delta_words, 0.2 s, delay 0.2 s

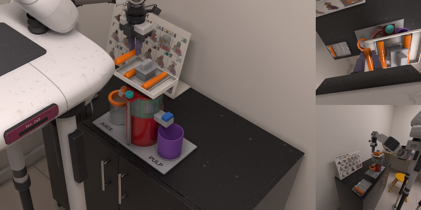R -36 925 1351, 0 100 0, 75 0 -66, 20. Base. Camera 1267, 3 66 75, 100 -5 0

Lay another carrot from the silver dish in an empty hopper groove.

R right 9 down 20 near 6 tipaway 0 close 5 B500500500
